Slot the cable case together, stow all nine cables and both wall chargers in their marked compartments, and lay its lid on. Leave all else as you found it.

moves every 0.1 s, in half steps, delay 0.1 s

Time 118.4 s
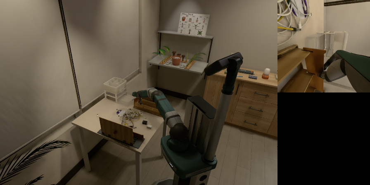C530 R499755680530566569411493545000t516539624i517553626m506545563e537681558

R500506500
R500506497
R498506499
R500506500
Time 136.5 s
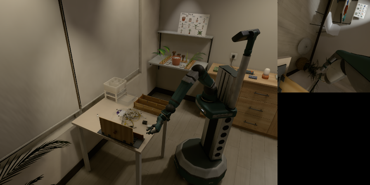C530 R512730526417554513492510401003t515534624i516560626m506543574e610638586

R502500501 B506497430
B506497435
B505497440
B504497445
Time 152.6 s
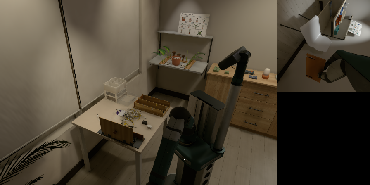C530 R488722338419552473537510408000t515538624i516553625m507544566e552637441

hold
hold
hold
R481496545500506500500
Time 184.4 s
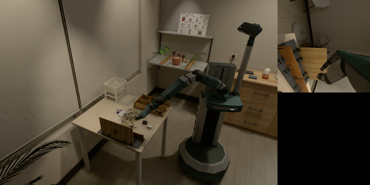C530 R497734554432568527454489412002t515534624i516560625m506543574e615659594

R484588484501496504500
R490582484501496504500
R492574487501496504500
R495560491
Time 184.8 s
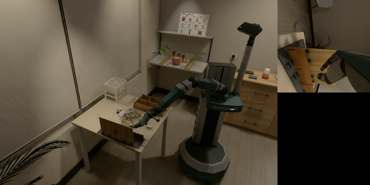C530 R494750552430567527456489411002t515534624i516560625m506543574e611669592

R499544496
R500532498
R500528498
R500522498
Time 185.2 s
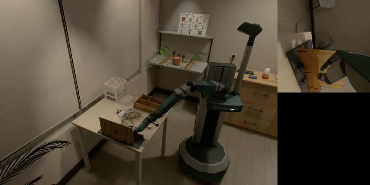C530 R493761551429566526456489411002t515534624i516560625m506543574e609678591

R500520500
R500512500
hold
hold
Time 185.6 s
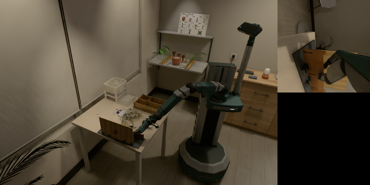C530 R493764551429566526456489411002t515534624i516560625m506543574e608680591

hold
R502500500500500500500i500499500
R502498502t500504500i500495500
hold
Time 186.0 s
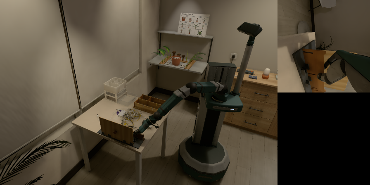C530 R493764551429566526456489411002t515534624i516560625m506543574e608680591

R500498502t500504500i501494500
R500498502500500502500t500504500i501494500
Rt500504500i500497500
Rt500503499i500495498
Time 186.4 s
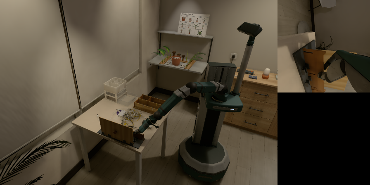C530 R493764551429565526456489411000t515538624i516555626m506543574e608679591

Rt501507497i502491496m500500497
R500498500t501511496i502488495
R500488502t501511496m500500497
R500478502t501511496m500500497
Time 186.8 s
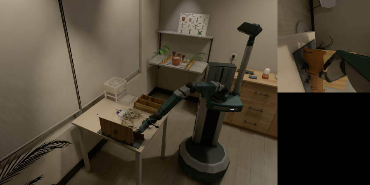C530 R493764551429565526456488411000t515539624i517553625m506543572e608679591

R502472500m500500497
R502470500m500500497
R503458505
R505446511m500500497
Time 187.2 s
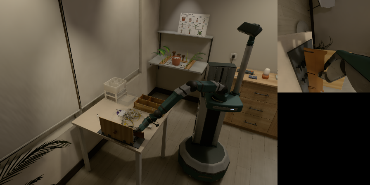C530 R494759551429565526456488411000t515539624i516553625m506544568e609675591

R509434520500502500500
R511428524m500500497
R512424526500502498500
R511428526500502498500
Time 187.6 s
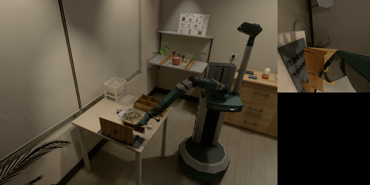C530 R495746554429565527456488411000t515539624i516553625m506544565e613665593

R507454519500502500500m500501498
R503482508
hold
hold
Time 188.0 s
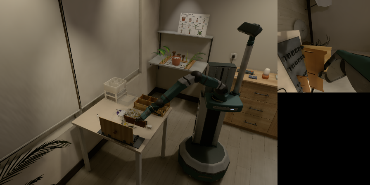C530 R497736558429565528454489412000t515539624i516553625m506545563e616657596

hold
hold
hold
R500500502
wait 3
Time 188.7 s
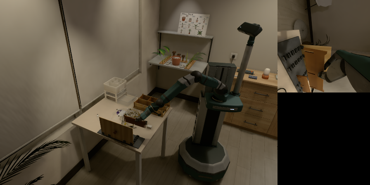C530 R497736558429565528454489412000t515539624i516553625m506545563e616657596

B502500499
B506500495
B513500489
B521500483
B529499477
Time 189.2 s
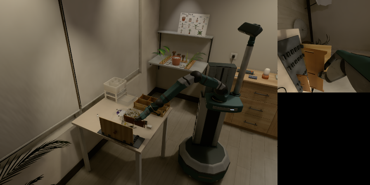C530 R494736559430565530452489413000t515539624i516553625m506545563e614657593

R498500500 B536499472
B543499467
B549499463
R500502500 B554498456
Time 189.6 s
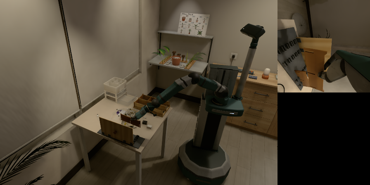C530 R485736561433565536445489417000t515539624i516553625m506545563e606657584

B559498451
B564497447
R500500500 B568497444
B571496441
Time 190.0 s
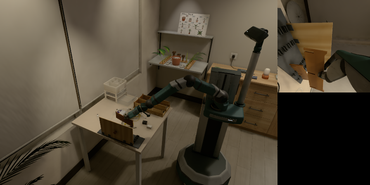C530 R472736566438565544435489425000t515539624i516553625m506545563e597657575

R498500502500500500500 B574496440
R498500500 B575496439
B576496438
B576495437
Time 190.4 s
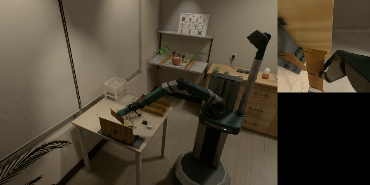C530 R453736577447565555422489439000t515539624i516553625m506545563e575657560

B576495438
B575496440
B572496443
B569496443
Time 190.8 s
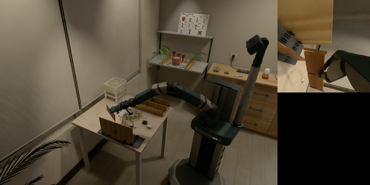C530 R440736588457565563413489452000t515539624i516553625m506545563e560657554

B566496445
B562497450
B557497455
B552497459
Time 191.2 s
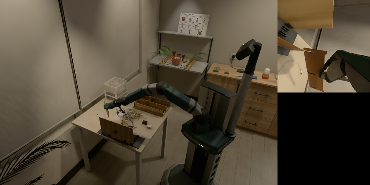C530 R427736603469565569406489468000t515539624i516553625m506545563e537657548

B546498463
R500500500 B539498470
R502498499 B532499475
R502498499 B525499481
